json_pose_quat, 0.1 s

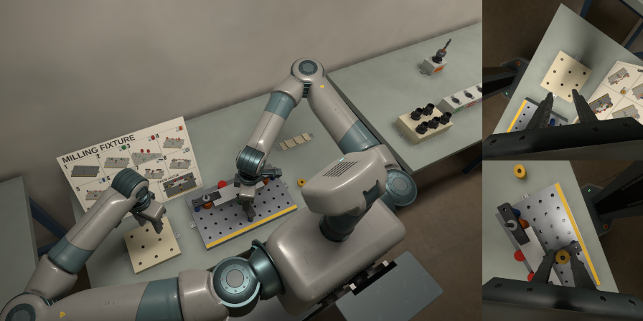R 348 29 102, 0 0 -100, -79 61 0, 40. L 405 350 157, 0 0 -100, 82 57 0, 48. Base. Camera -58 341 1136, 45 -31 -83, -51 -86 4
{"right": {"position": [0.348, 0.029, 0.102], "rotation": [0.001, 0.439, -0.898, 0.001], "gripper": 0.040}, "left": {"position": [0.405, 0.350, 0.157], "rotation": [0.000, -0.461, -0.887, 0.002], "gripper": 0.048}, "base": [0.000, 0.000, 0.000]}

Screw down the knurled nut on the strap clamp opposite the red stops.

{"right": {"position": [0.348, 0.028, 0.102], "rotation": [0.002, 0.692, -0.722, 0.001]}, "left": {"position": [0.406, 0.350, 0.158]}}
